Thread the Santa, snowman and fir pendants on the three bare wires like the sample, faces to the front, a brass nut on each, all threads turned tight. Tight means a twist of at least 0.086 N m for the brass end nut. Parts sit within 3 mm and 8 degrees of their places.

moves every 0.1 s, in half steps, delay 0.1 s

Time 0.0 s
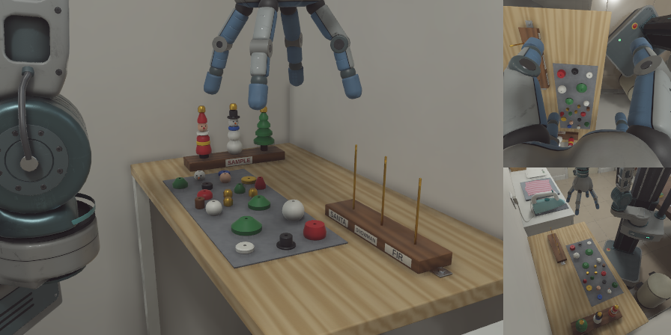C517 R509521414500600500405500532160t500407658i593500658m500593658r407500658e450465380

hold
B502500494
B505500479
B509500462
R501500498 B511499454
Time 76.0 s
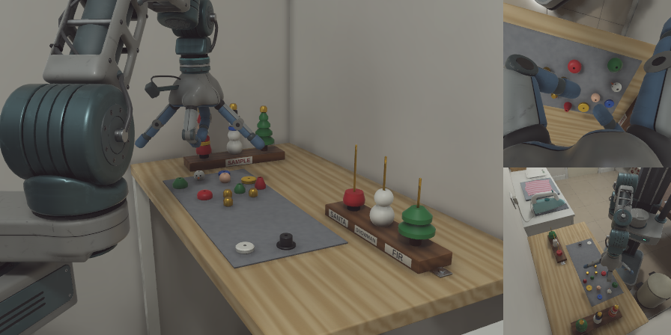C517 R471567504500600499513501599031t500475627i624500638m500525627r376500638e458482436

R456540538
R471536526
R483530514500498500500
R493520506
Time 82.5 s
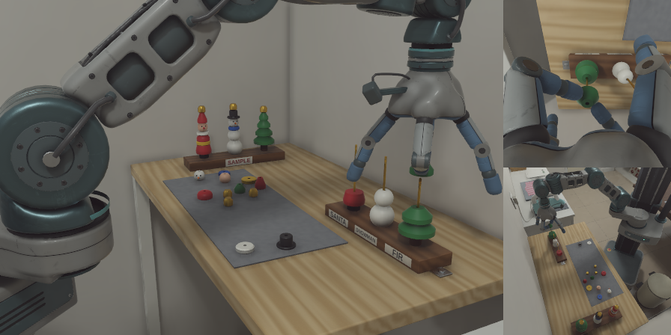C517 R562559427500600500535500594023t500479627i598500656m500521628r403500656e495489400

R498510500
R498512500
R500516500
R500520500
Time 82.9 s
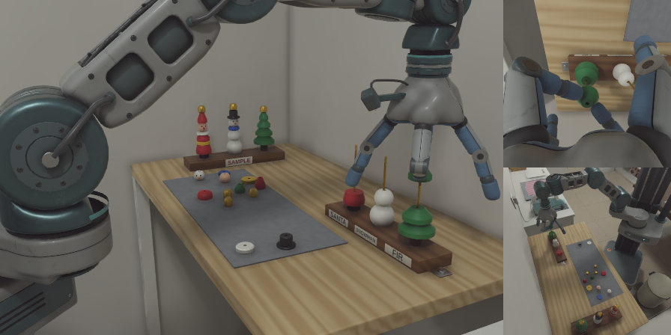C517 R561561427500600500535500594023t500479627i598500656m500521628r403500656e495490400

R500530500
R500538500
R500538500
R500532500t500505496m500492493
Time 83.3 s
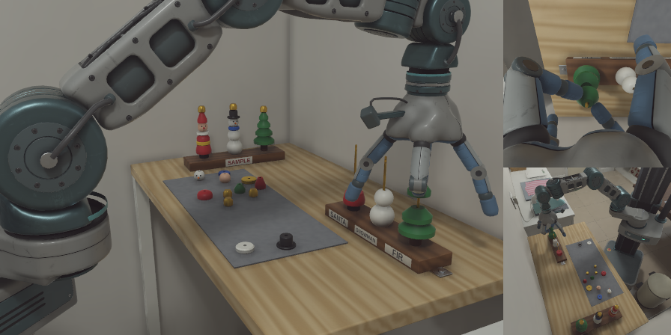C517 R562568427500600500535500594023t500479627i598500656m500521628r403500656e496491400

R500516500t500502499m500497498e503512497
R500506500t500499500m500501500
Rt500497500m500504500
Rt500496500
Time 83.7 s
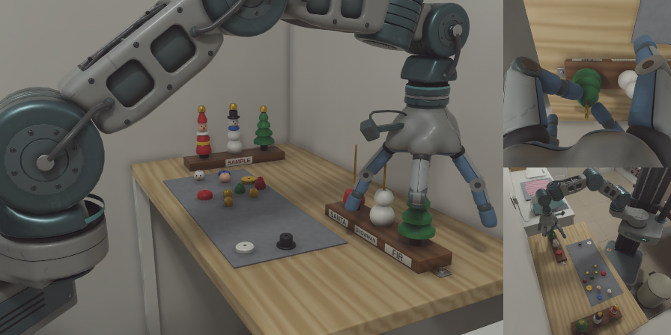C517 R562571427500600500535500594024t500479627i598500656m500522628r403500656e496493399

Ri510500495r490500495
Ri515500491r485500491
Ri518500489r483500490
Ri514500490r486500490
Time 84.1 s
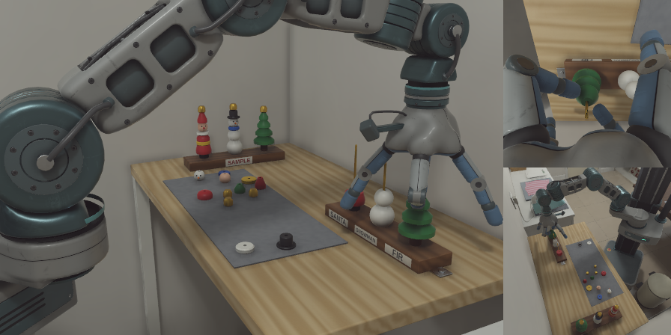C517 R561571427500600500535500594031t500475628i608500650m500525628r393500651e496493399

Ri512500491r487500490
Ri509500493
Rr494500495
Rr497500497
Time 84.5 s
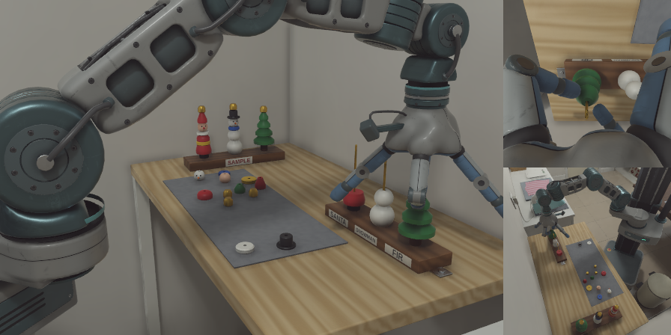C517 R562571427500600500535500594031t500475628i622500640m500525628r379500641e496493399

Ri501500499
R500488500
R500470500r499500499
R498446500
R499424502
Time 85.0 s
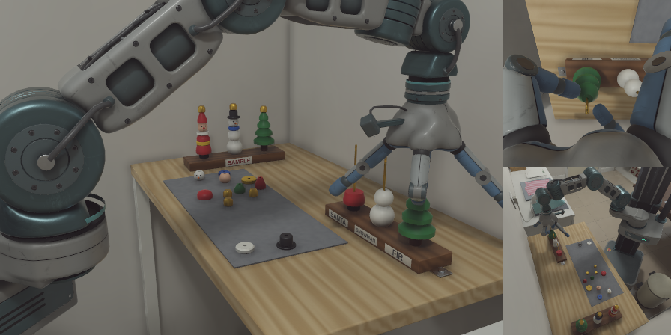C517 R562568427500600500535500594031t500475628i624500639m500525628r376500639e496492399

R484422518500498500500t500501499m500499499
R458440545500496500500t500503498i498500501m500495497r502500502
R436464567500492500500t500501500i500500499m500498499r500500499
R428484575498490500500t500503498i498500502m500495497r502500502
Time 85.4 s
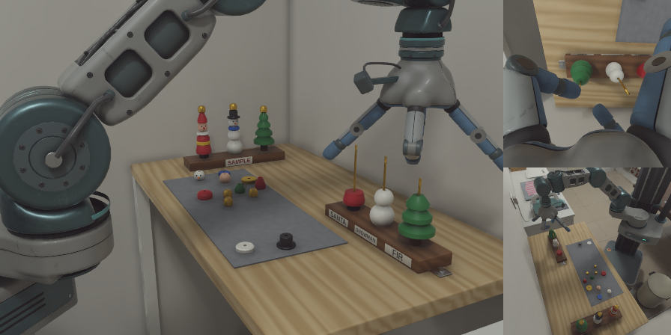C517 R558554431501600500534499594029t500476627i623500639m500524627r376500638e492487401

R426498578499490502500t500503501i502500499m500498501r499500499e465486525
R427506580500488502500t500501499i500500501m500498499r501500500e468492522
R426510578500486502500t500501501i501500499m500500502r499500499
R426512578500486500500t500501499i499500501m500497499r501500501
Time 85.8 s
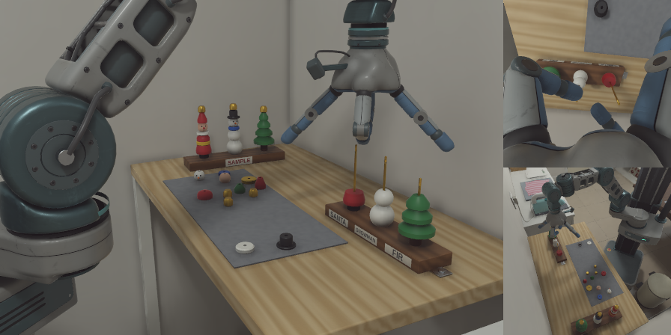C517 R543552448500600500527500596023t500479626i623500639m500521626r377500639e484482406

R426516578500486500500t500499501i501500499m500501501r499500499
R426518576500486502500t500501500i499500501m500497499r502500501
R428520577500486502500t500500501i501500499m500501501r499500499
R428524577500484500500t500501501
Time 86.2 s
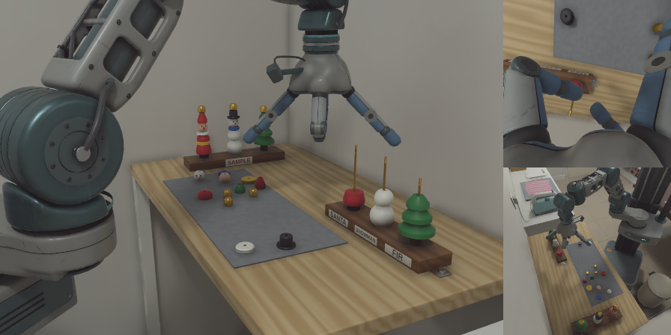C517 R527556464500600500517500599022t500479627i623500639m500520626r377500639e477481413

R428526577502484500500e478508536
R428528575502486500500m500501501e481516540
R431532572500488502500e485516547
R432536574500488502500e484514551
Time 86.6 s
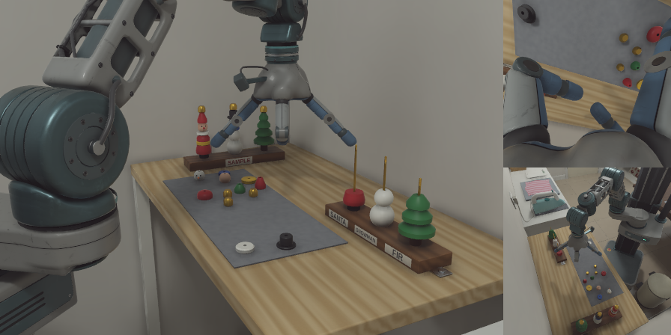C517 R513561481501600500506500600022t500480627i624500638m500520627r376500638e473482422

R435540572500488500500e482518552
R439542562500490500500
R449542552502492500500
R462542540502492500500
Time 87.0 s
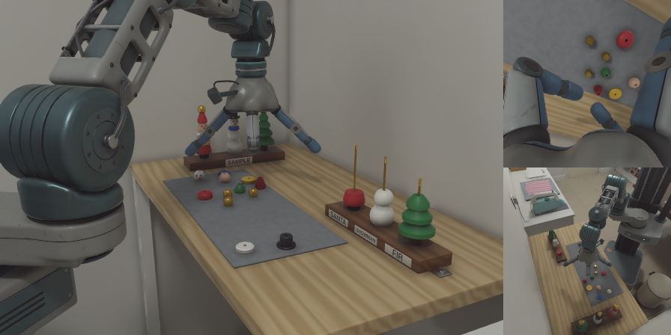C517 R499569496500600499498501600022t500480627i624500638m500520627r376500638e469486433

R475536525
R487530514
R495520505
hold
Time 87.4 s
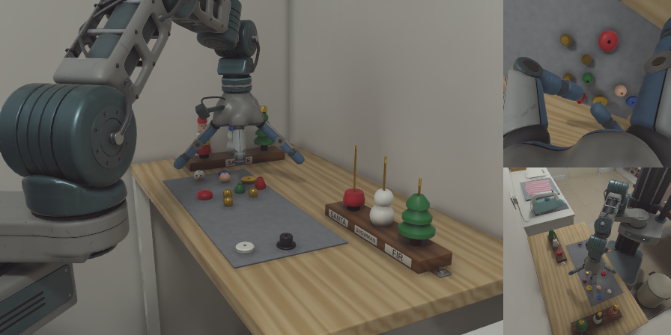C517 R493577502500600500495500600022t500480627i624500638m500520627r376500638e468489439

hold
R502500500
hold
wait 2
R500514500
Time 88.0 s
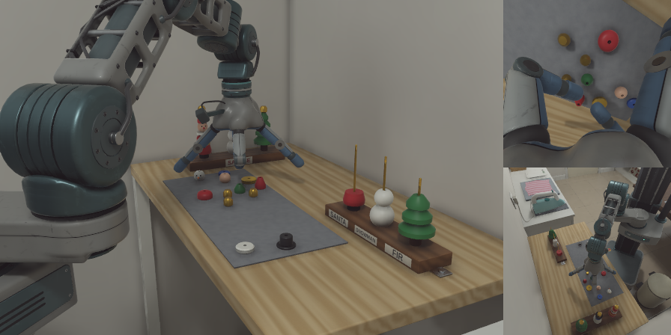C517 R493578502500600500495500600022t500480627i624500638m500520627r376500638e468489439

R500530502
R500540502
R502542501
R500540500
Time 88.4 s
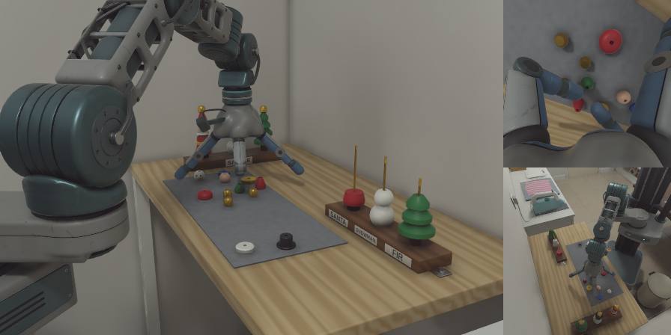C517 R493583502500600500495500600022t500480627i624500638m500520627r376500638e469491440

R500536500
R500528498
R500518500
R500510500
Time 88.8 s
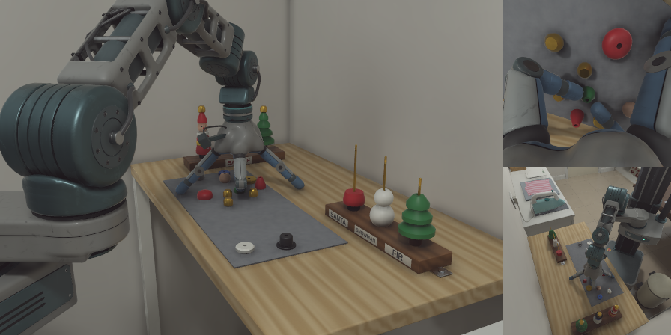C517 R494591502500600500495500600022t500480627i625500638m500520627r376500638e469494442

hold
hold
Rt500505500m500495500
hold
Rt500505500m500495500
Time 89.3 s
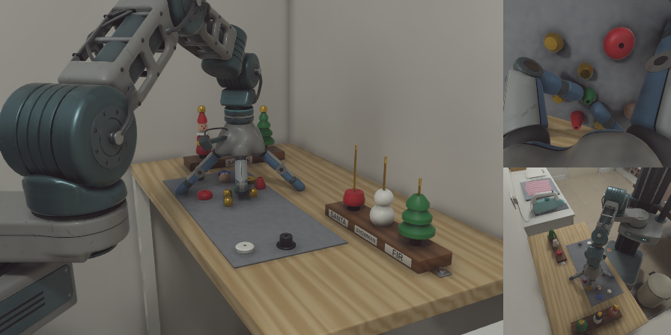C517 R494592502499600500495500600020t500481628i626500636m500520627r375500637e470495442

Rt500500499m500500499
Rt500502498i497500503m500497497r503500503
Rt500502497i495500505m500496496r506500505
Rt500502499i494500506m500496498r506500506
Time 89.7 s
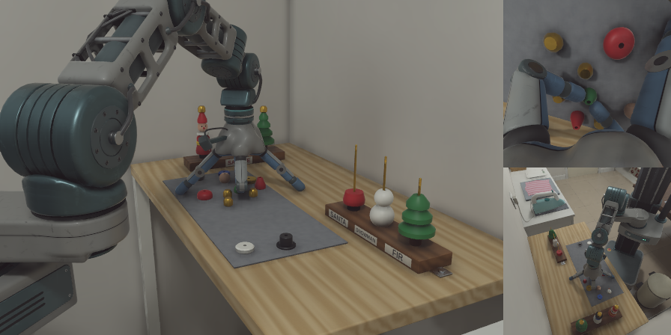C517 R494592502499600500495500600015t500483627i626500636m500517627r375500637e470495442

R498502499t500503498i493500506m500496497
R498498499i493500506m500495497r507500506
R500492500i493500506m500495496
R500484500
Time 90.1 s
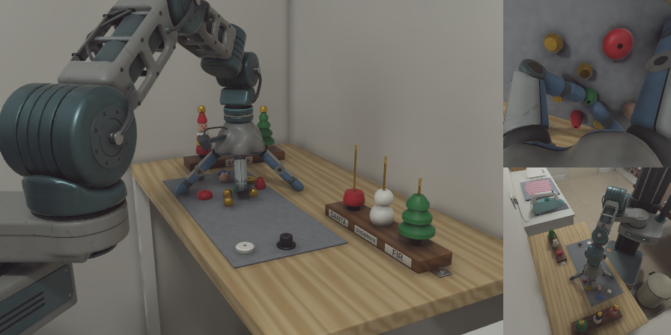C517 R494591502499600500495500600015t500484627i624500638m500517627r377500639e470494442

R500470500t500504497i493500505m500494495r507500505e495496489
R500452498i493500505m500493494r507500505e494486485
R507430494500502500500i493500505r507500505e497476480
R512414489500504500500t500505496i494500504m500492493r507500505
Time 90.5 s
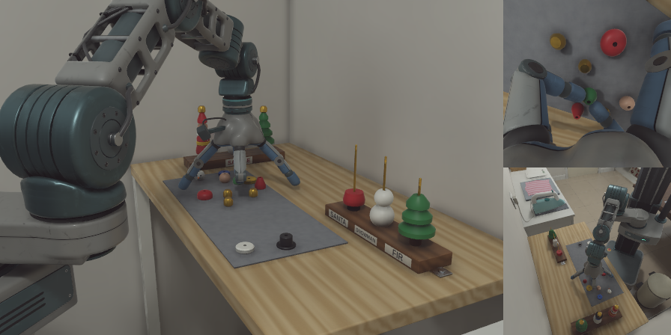C517 R494585502500600500495500600015t500484627i616500644m500517628r386500646e469492440

R524408473500506500500i494500504r507500505
R538410460500508500500i494500504m500491492r506500504
R553420446498510500500
R559432438498512500500t500506495i494500504m500490491
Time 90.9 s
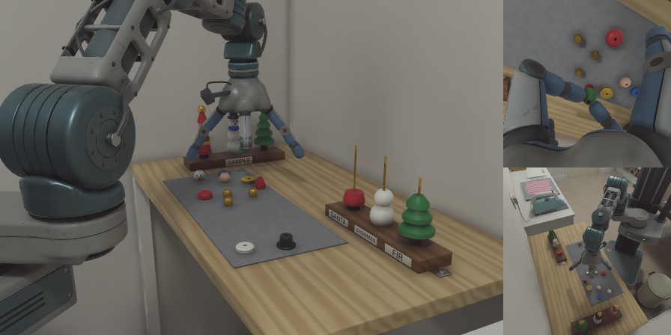C517 R498566497500600501499499600014t500484627i609500649m500517628r393500651e469485433

R566444432500512500500i493500504r502500501
R569452428500512500500i493500504r502500501
R572462425498512500500i494500503r503500501
R572470423498514500500e523500457
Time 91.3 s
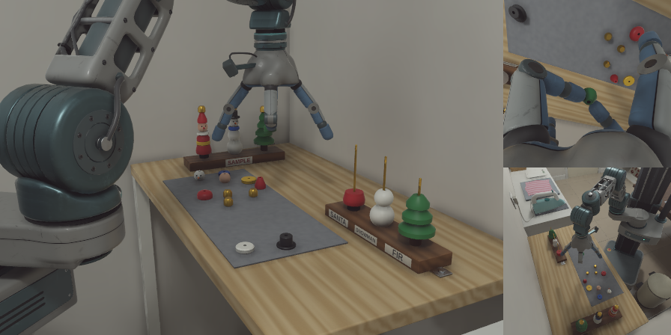C517 R511554483500600501507499600014t500484627i602500654m500517628r396500653e472480423

R574476422500514500500i497500501r504500502
R575480420500514500500r505500502
R575486420500512500500
R576492422500512500500
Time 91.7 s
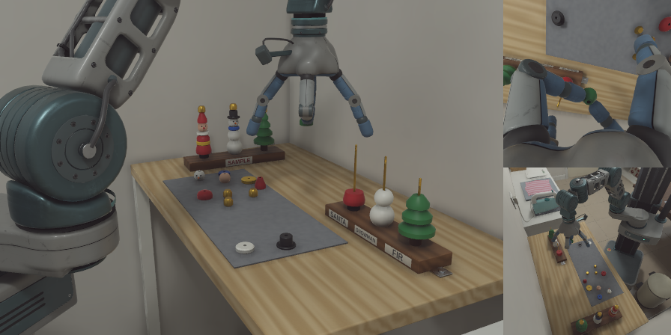C517 R527548466500600500517500599014t500484627i598500656m500517628r400500655e477480414

R577498419500514500500
R575502420498514499500
R575508420498512499500
R574512422500510498500e539526474
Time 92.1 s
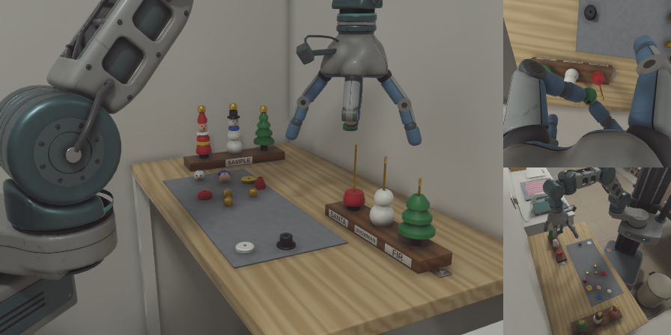C517 R542547449500600500526500596014t500484627i597500656m500517628r403500656e484481407

R570522425500510500500
R564528433500510500500
R549532449
R536534462500504498500
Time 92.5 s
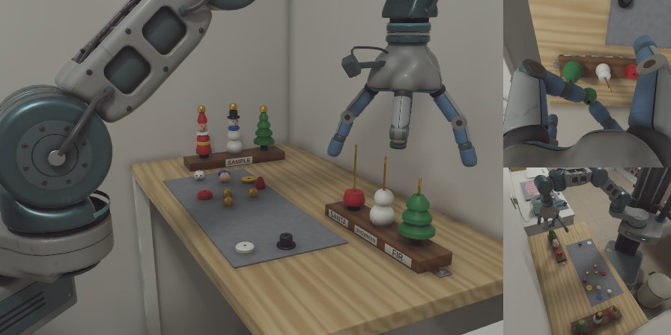C517 R557551432499600500533500594014t500484627i597500656m500517628r403500656e492487402

R521532476
R510526489
R503516497m500489490
hold
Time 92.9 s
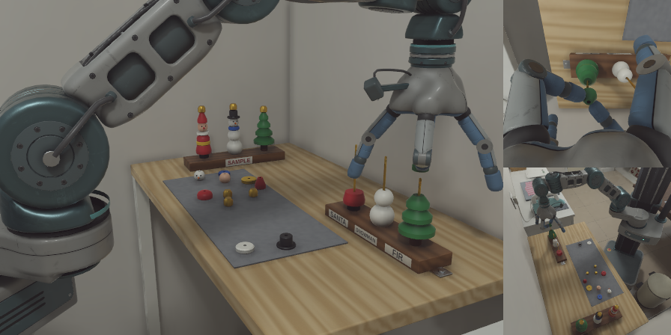C517 R562558427500600500535500594014t500484627i597500656m500517628r403500656e495490400

hold
hold
hold
R500502502
R500508500
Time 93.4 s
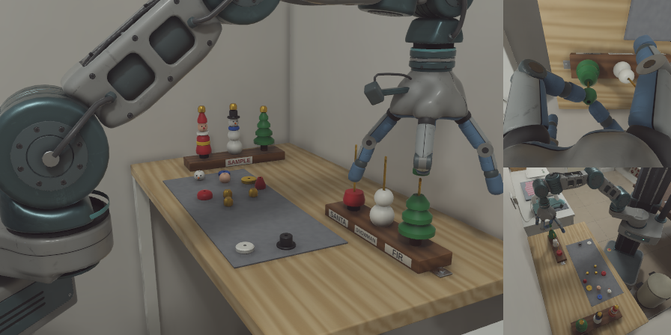C517 R562559427500600500535500594014t500484627i597500656m500517627r403500656e495490400

R500512500
R500514500
R498516500
R498518500
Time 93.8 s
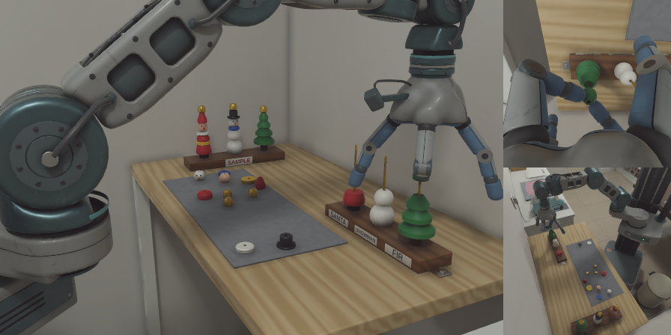C517 R562561427500600500535500594014t500484627i597500656m500517628r403500656e496490400

R500518500
R500518500
R500516500
R500512500t500505496m500492492
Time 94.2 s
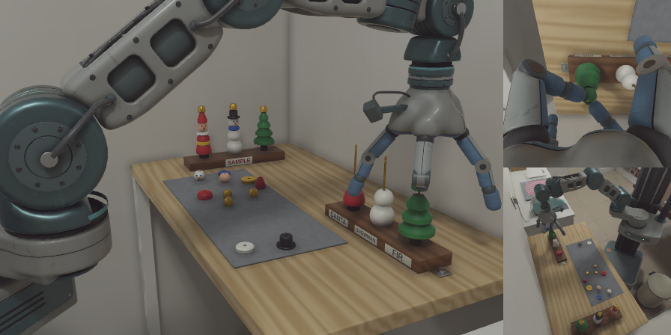C517 R562565427500600500535500594014t500484627i597500656m500517627r403500656e496491400

R500506500t500502499m500497498
R500502500t500499500m500501500
Rt500496500m500504500
hold
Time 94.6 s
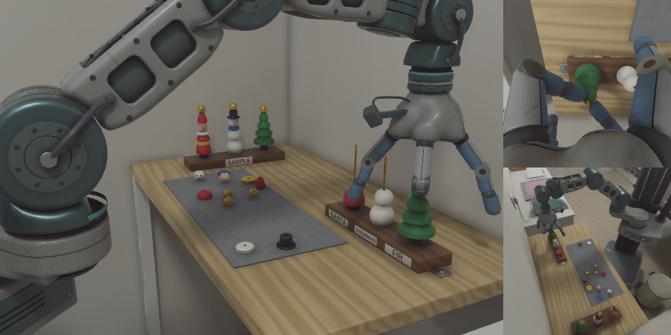C517 R562566427500600500535500594015t500483628i597500656m500517628r403500656e496491400

Ri510500495m500503500r490500495
Ri515500492m500501500r485500492
Ri519500489r481500489
Ri517500488r483500488
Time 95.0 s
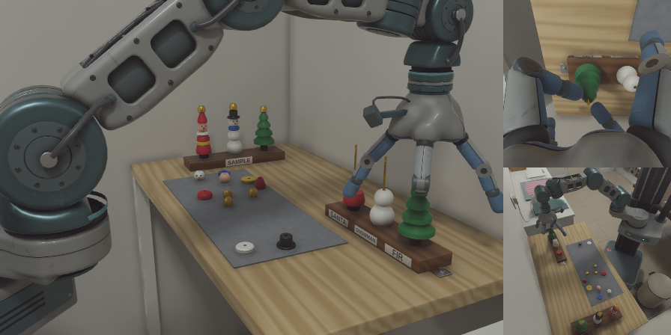C517 R562566427500600500535500594022t500480628i607500651m500521628r393500651e496491400

Ri512500490r487500490
Ri508500493
Rr496500496
R500488500
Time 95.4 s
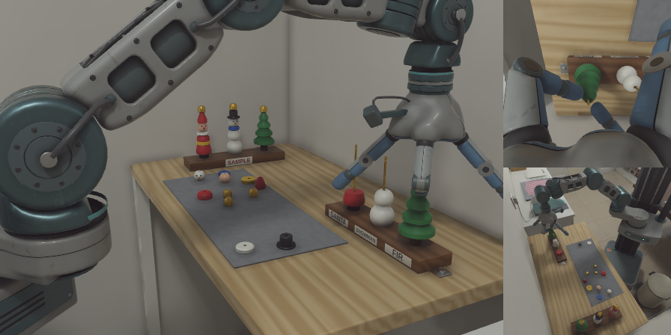C517 R562566427500600500535500594022t500480628i622500640m500521628r378500640e496491400

R500468500
R492452510t500495500m500505500r499500499
R480444526500502500500
R465452550e478484518
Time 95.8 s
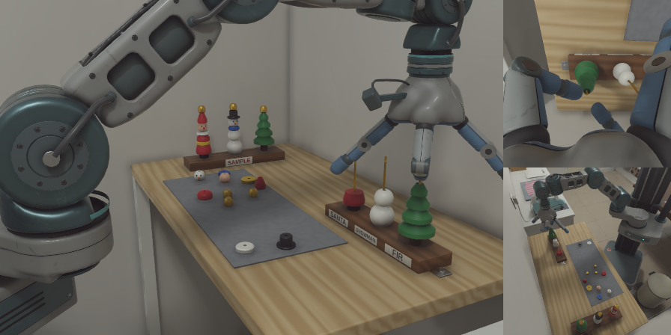C517 R561559428500600500535500594027t500477628i623500639m500523628r376500638e495490400

R448474573500502500500
R439492585500504502500
R434500590
R433506588500504500500
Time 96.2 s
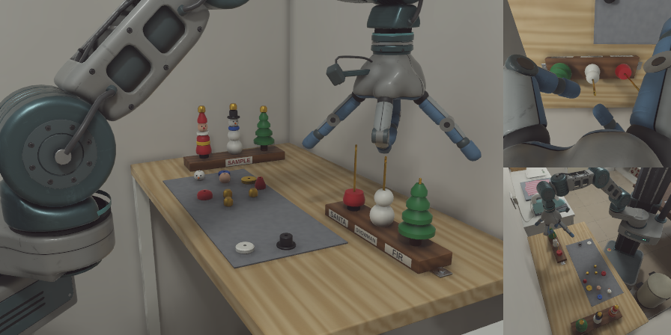C517 R552554441500600500537500593032t500475628i623500639m500525628r376500638e489486405

R435508588500504500500
R435510588500504500500
R436512590500504500500e478504545
R435514588500506502500
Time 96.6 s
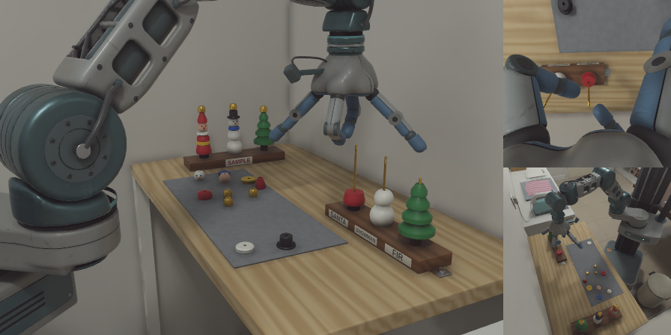C517 R537556462501600500540500591032t500475628i623500639m500525628r376500638e483483414

R437516588
R437518588500504500500
R435520588500504500500
R435522588502506500500
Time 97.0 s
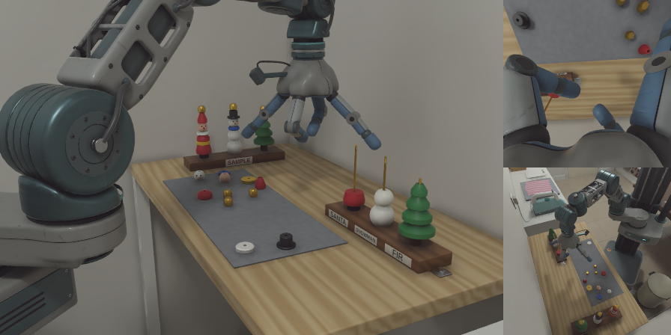C517 R524559481500600499544501590032t500475628i623500639m500525628r376500638e479485425

R437524588
R437526586500504500500e482526560
R439530585500504500500
R441534580502504500500
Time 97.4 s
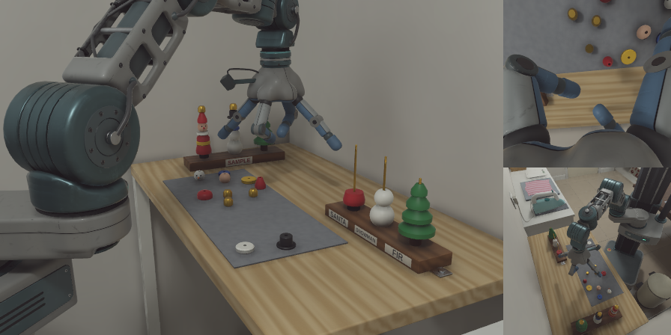C517 R511565500500600499547501588032t500475628i623500639m500525628r376500638e475488437

R444536575502504500500
R454538563
R466540547
R479536532
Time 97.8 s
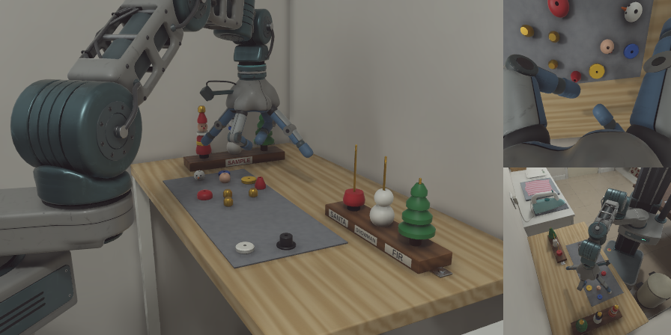C517 R500573515500600499549500587032t500475628i623500639m500525628r376500638e471493449

R488530517
R496520507
R498510500
hold
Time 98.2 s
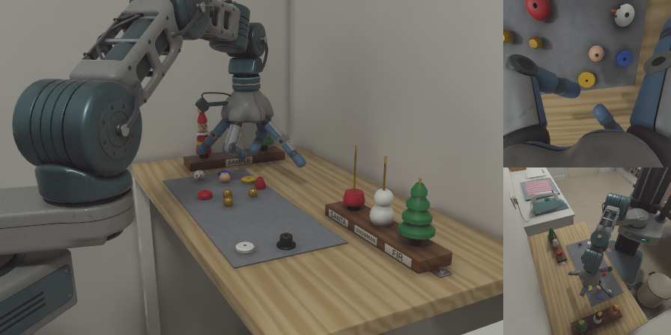C517 R498578518500600500549500587032t500475628i623500639m500525628r376500638e470497454

R500498500500502500500
hold
hold
R500514500
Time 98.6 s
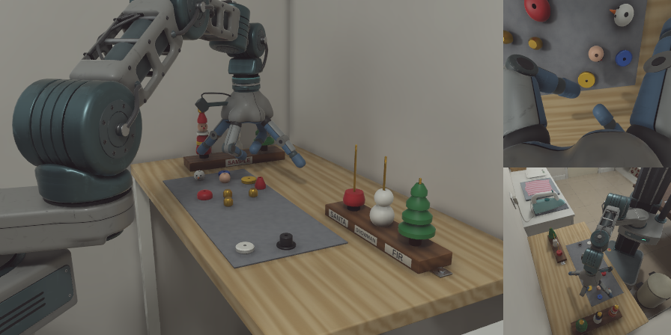C517 R498578518500600500550500587032t500475628i623500639m500525628r376500638e470497454

R502530500
R502542500
R500544500
R500542498e505524503
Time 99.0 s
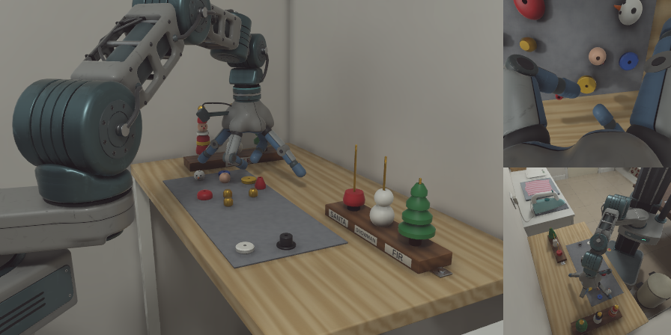C517 R498585518500600500550500587032t500475628i624500639m500525628r376500638e471499454

R500536500
R502528500
R498520500
R500512500i501500499
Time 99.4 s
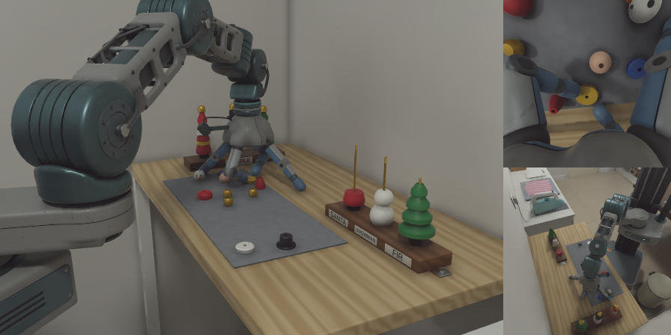C517 R498591518500600500550500587032t500475628i625500637m500525628r376500638e472503455

hold
R498508500
Rt500505500i498500502m500495500
hold
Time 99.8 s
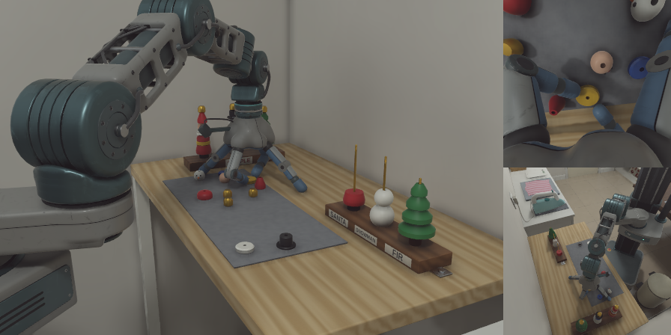C517 R499592518500600501550500587032t500475628i626500636m500525628r375500637e472503455

Rt500505500m500495500
Rt500500499m500500499
Rt500501499i496500503m500498498r504500504
Rt500501498i493500506r506500506
R498506500i494500506m500497498
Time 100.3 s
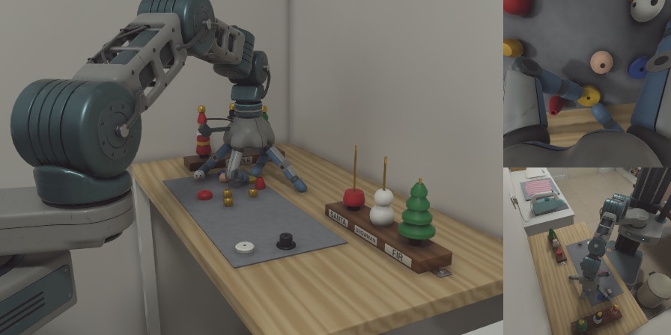C517 R499592518500600501550500587024t500479627i626500636m500522627r374500637e472503455

R498502500r507500506
R498498500i494500506r507500507
R498494500
R498486500i493500507r507500506
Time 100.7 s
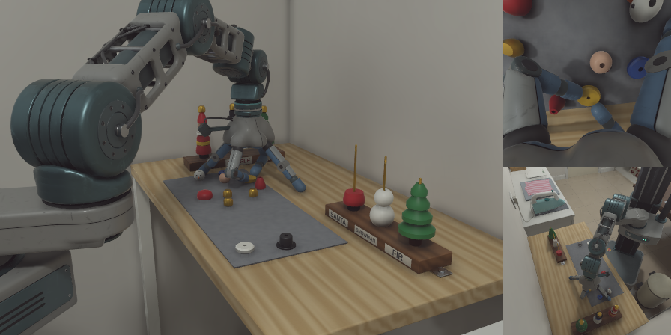C517 R498591518500600501550500587024t500478627i624500638m500522627r377500639e472503455

R500470500i492500506r506500505
R505452495i493500505
R522442474500498500500
R543442450500496500500i493500505r501500501
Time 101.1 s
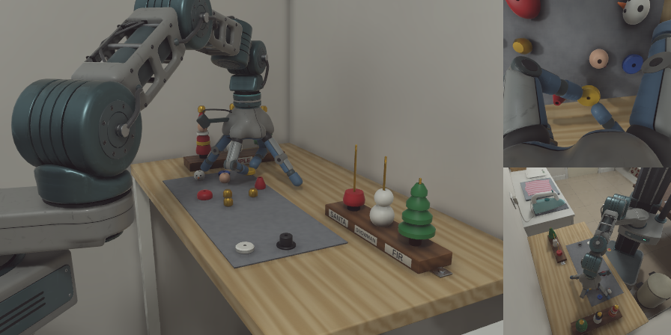C517 R498585518500600500550500587024t500478627i616500645m500522627r384500645e471500454

R561442431500496500500
R566444426498494500500
R568448424498492500500i496500503e525480442
R568450424500492500500
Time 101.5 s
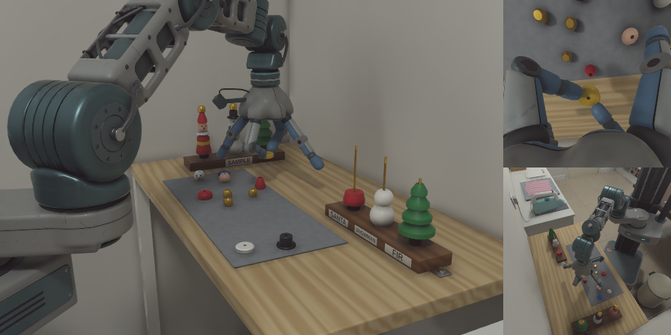C517 R510573505500600500547500588024t500478627i610500649m500522627r385500646e475492443

R569452421500492500500
R571454421498492500500i500500499
R571458421498492500500
R571458421500494500500
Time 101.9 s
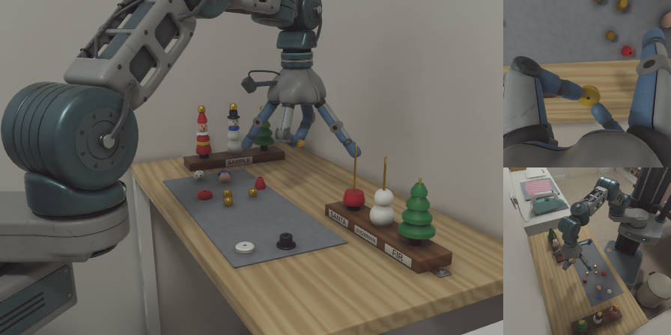C517 R524563488500600500541500591024t500478627i607500651m500522627r385500646e480488431

R568464424500494500500i499500500
R565470428498494500500
R555480439e522508474
R545490450500498500500e523510476
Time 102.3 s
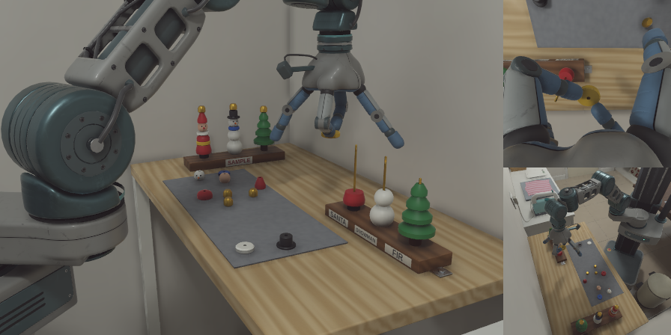C517 R538555472500600500537500593024t500478627i607500650m500522627r385500646e485487423

R530502464
R518512479
R506510492
hold
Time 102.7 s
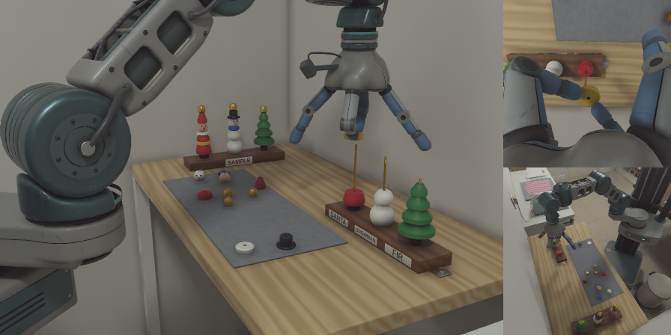C517 R545554464500600500536500593024t500478627i606500651m500522627r385500646e489488419

R500500500500500498500
hold
hold
hold
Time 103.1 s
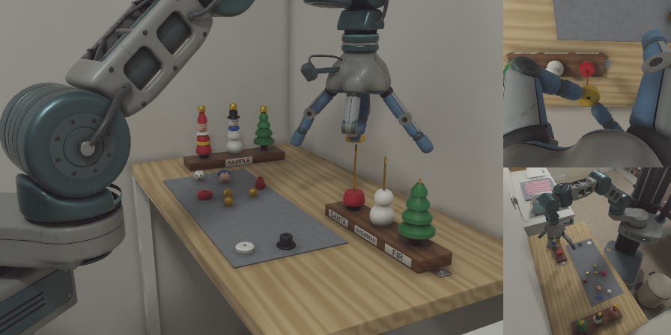C517 R545555463500600500536500593024t500478627i606500651m500522627r385500646e488488419

R502500500
R504500499
R504504499
R502508500
